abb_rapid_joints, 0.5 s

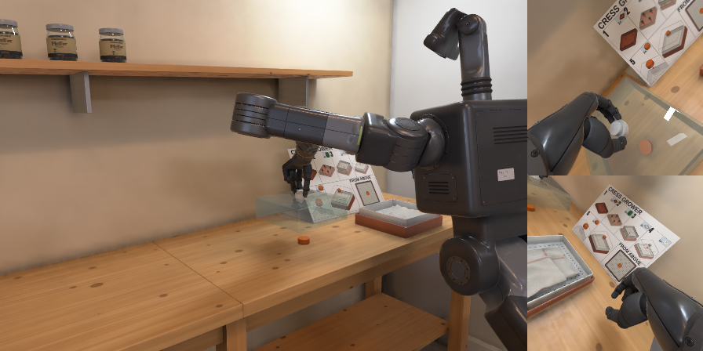R joints 80 67 -71 85 110 -55 -29, 558 -336 833, -2 18 -98, 76 64 10, 8, tips 15 30 124, 15 63 125, 6 44 74, -10 40 66, -21 39 60. L joints 125 61 -119 125 62 -62 71, 484 237 863, -2 0 -100, -100 2 2, 30, tips 15 -20 124, 23 -65 125, 6 -67 125, -10 -41 57, -21 -40 52. Torso joints 182. Base. Camera -650 854 1156, 90 -39 -18, -40 -92 -2
T_ROB_R: MoveAbsJ [80.3,67.2,-71.1,85.3,109.9,-55.2,-29.4], vmax, fine, tool0;
T_ROB_R: g_MoveTo 8.5;
T_ROB_R: Set_thumb [15.0,29.9,124.2];
T_ROB_R: Set_index [15.2,63.3,125.2];
T_ROB_R: Set_middle [5.9,43.6,74.0];
T_ROB_R: Set_ring [-9.9,40.1,66.0];
T_ROB_R: Set_little [-21.5,38.9,59.7];
T_ROB_L: MoveAbsJ [125.4,61.0,-119.2,125.1,61.9,-62.4,71.3], vmax, fine, tool0;
T_ROB_L: g_MoveTo 30.4;
T_ROB_L: Set_thumb [14.8,-20.3,124.1];
T_ROB_L: Set_index [23.5,-64.9,125.1];
T_ROB_L: Set_middle [5.6,-66.6,125.0];
T_ROB_L: Set_ring [-9.5,-40.8,57.4];
T_ROB_L: Set_little [-21.3,-40.1,52.4];
Set_torso [182.2];
Set_base [0.0,0.0,0.0];

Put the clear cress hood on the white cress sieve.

T_ROB_R: MoveAbsJ [80.7,67.5,-70.9,85.8,109.8,-55.5,-29.1], vmax, fine, tool0;
T_ROB_R: g_MoveTo 8.7;
T_ROB_R: Set_index [14.7,63.6,125.6];
T_ROB_R: Set_middle [5.8,43.4,73.9];
T_ROB_R: Set_ring [-10.0,40.1,65.9];
T_ROB_R: Set_little [-21.0,39.0,59.3];
T_ROB_L: MoveAbsJ [123.6,40.2,-114.3,125.0,62.9,-69.5,90.6], vmax, fine, tool0;
T_ROB_L: g_MoveTo 15.5;
T_ROB_L: Set_thumb [16.1,-40.2,119.2];
T_ROB_L: Set_index [22.0,-55.1,122.1];
T_ROB_L: Set_middle [5.4,-56.4,120.9];
T_ROB_L: Set_ring [-10.5,-41.8,56.2];
T_ROB_L: Set_little [-21.3,-40.9,51.5];
Set_torso [179.6];
Set_base [0.1,0.0,0.0];
